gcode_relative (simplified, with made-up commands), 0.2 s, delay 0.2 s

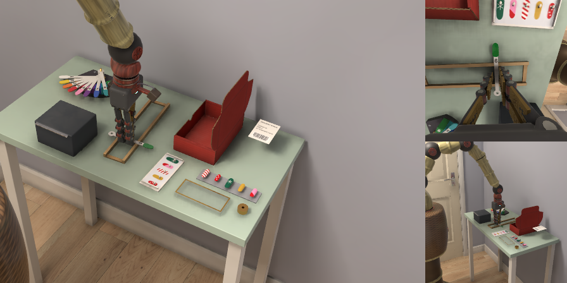R 608 -10 30, 1 0 -100, -97 -22 -1, 16. Camera -262 -800 1043, 65 39 -66, 57 -82 8

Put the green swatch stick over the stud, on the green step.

G91 G1 X0.0 Y0.0 Z0.0 A0.0 B0.0 C0.0 S0.0
